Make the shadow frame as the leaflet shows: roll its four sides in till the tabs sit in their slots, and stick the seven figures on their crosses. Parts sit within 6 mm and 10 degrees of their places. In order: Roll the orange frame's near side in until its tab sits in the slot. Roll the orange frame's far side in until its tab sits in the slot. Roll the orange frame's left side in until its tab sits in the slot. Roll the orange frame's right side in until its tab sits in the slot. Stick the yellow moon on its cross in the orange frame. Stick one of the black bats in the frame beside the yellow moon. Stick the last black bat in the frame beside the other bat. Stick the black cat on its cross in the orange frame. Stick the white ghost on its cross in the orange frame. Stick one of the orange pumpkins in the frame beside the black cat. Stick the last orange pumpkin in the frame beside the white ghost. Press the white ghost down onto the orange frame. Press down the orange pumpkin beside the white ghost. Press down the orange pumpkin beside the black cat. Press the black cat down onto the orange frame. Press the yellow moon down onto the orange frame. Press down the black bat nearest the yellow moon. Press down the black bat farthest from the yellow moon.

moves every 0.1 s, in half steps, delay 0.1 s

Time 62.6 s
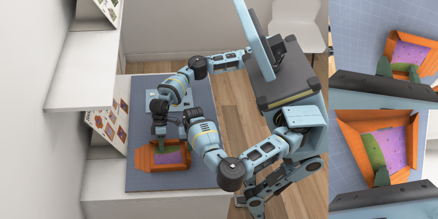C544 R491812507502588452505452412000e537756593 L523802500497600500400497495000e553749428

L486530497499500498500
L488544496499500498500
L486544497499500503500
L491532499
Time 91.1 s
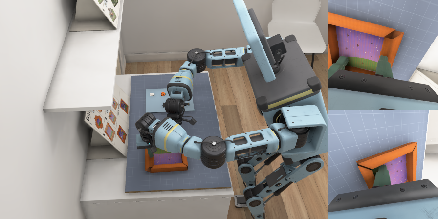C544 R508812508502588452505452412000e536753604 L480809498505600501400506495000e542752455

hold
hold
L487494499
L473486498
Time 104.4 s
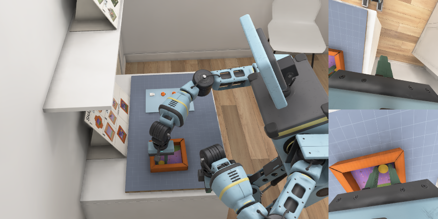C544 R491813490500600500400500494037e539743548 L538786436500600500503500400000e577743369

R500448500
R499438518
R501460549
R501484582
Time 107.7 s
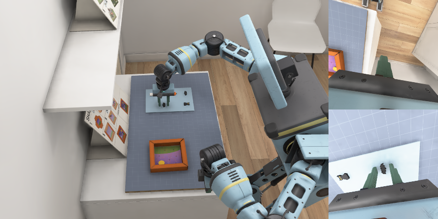C544 R494811586500600500400500497034e560739621 L538786436500600500503500400000e577743369

hold
hold
hold
R500496500
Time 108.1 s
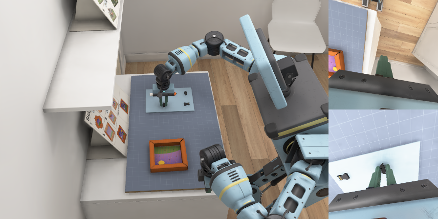C544 R494811586500600500400500497015e560739621 L538786436500600500503500400000e577743369

R500472500e502482499
R500448494500502500500
R503454464500518500500
R506478431500534500500
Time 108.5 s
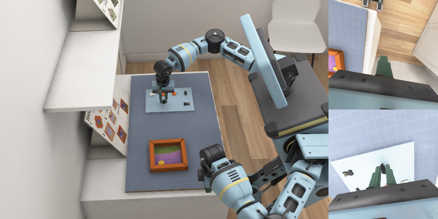C544 R495804583500600500400500502015e560735620 L538786436500600500503500400000e577743369

R505488396500548500500
R508488378500558500500e459478441
R511490368500564500500e454478430
R509490369498566501500e458482424
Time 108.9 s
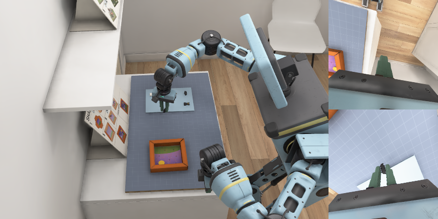C544 R496801558500600500409500542015e551731608 L538786436500600500503500400000e577743369

R511496368498566501500e458490418
R509494369498566501500e461488410
R509500369500564500500e464492402
R509500369500564500500e471492397
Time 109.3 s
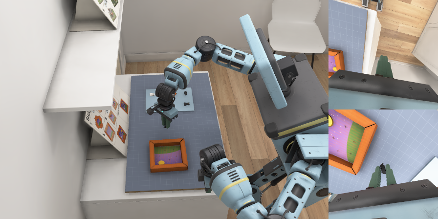C544 R497800530500600500439500579015e543728589 L538786436500600500503500400000e577743370

R509506369498566501500e475498391
R509508373498564501500
R509510390500554500500
R507506411500544500500
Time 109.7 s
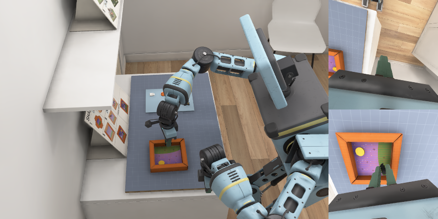C544 R499802503500600501479500598015e539729566 L538786436500600500503500400000e577743370

R505504444498530501500
R501502471498516501500
R501502491
hold
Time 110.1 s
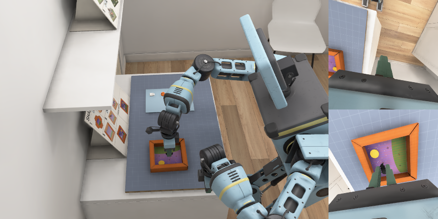C544 R500802495500600500494500600015e539730559 L538786436500600500503500400000e577743370

R500500500
hold
R500506500
R498534501
R496560502
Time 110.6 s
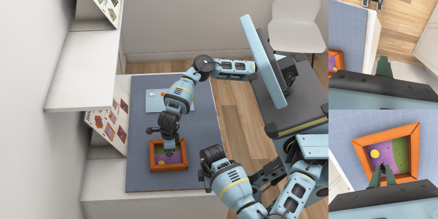C544 R500805495500600500494500600015e538732558 L538786436500600500503500400000e577743369

R498554501500502500500
R498532501
R499512498
R500506500
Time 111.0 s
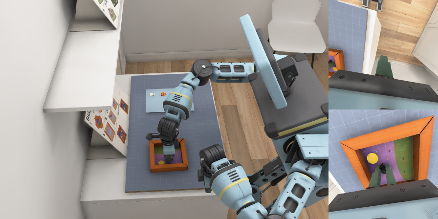C544 R499813495500600500495500600015e538736558 L538786436500600500503500400000e577743369

hold
hold
R500506500500500500510
R500506500500500500504
R500484500
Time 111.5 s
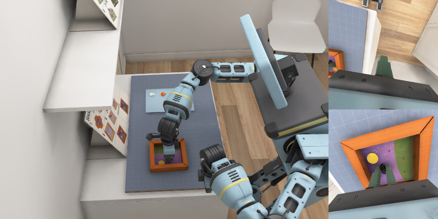C544 R499813495500600500495500600025e538736558 L538786436500600500503500400000e577743369

R500448500
R503436518500492500500
R511460549500480500500
R518484586500468500500e505472587
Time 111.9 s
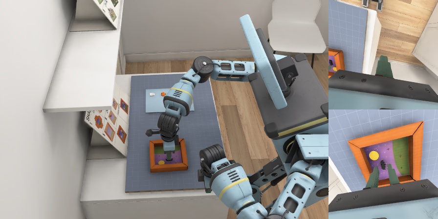C544 R500804498500600500490500600023e539730564 L538786435500600500503500400000e577743369

R521488610500458500500e514474609
R525488624502454499500e523480620
R528490627502452499500e531486619
R527492625501452497500
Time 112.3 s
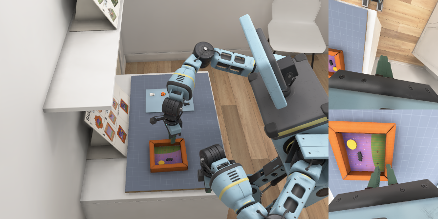C544 R505801522499600500460500592019e543726589 L538786436500600500503500400000e577743369

R525494626501452497500
R525494626500452500500
R526496628500450500500
R528498627502450499500e570510597
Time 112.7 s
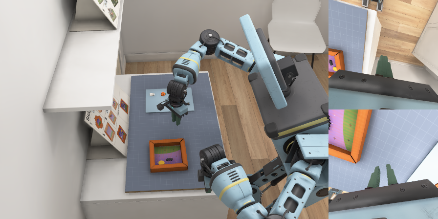C544 R511800548499600499430500572019e555727613 L538786436500600500503500400000e577743369

R525498626502452499500e575510588
R525500624502452499500e578516580
R525502626502452499500e582522574
R528504627501450497500
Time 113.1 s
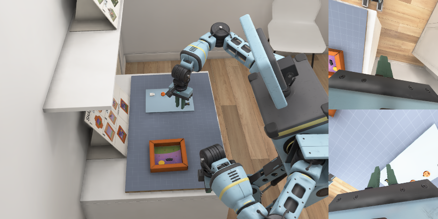C544 R517800575499600500409499543019e573731631 L538787436500600500503500400000e577743369

R528504627500450500500
R525508615502456499500
R520506598502462499500
R513504570502472499500
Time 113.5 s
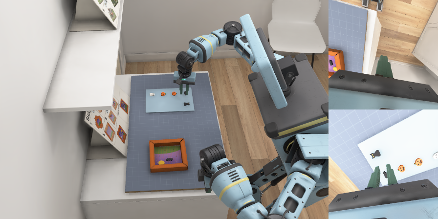C544 R523801601500600500401500510019e590738641 L538786436500600500503500400000e577743369

R508502542502484499500
R503500518500492500500
hold
hold
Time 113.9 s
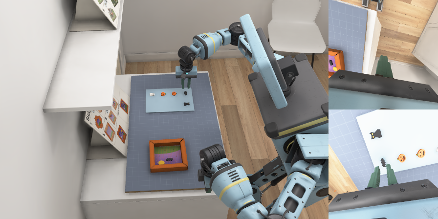C544 R525801609500600500400500499019e593739643 L538786436500600500503500400000e577743369

hold
hold
R499532498502498499515
R498558496
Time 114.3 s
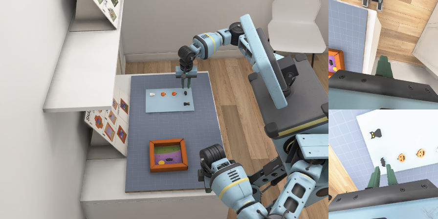C544 R525804609500600500400500498024e593740642 L538786436500600500503500400000e577743369

R499554498500498500500
R499530498e496500500
R500512500
hold
